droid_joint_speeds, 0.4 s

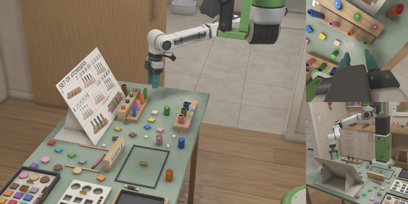R joints 69 74 -103 110 72 -79 2, 805 -145 913, 5 8 -100, 66 -75 -3, 46. Torso joints 494. Base. Camera 258 1530 1804, 27 -83 -49, -95 -32 2

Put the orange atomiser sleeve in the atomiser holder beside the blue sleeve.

[-0.50, 0.06, 0.16, -0.97, 0.35, 0.19, -1.20, 0.51, -0.002, 0.000, 0.000, 0.000]
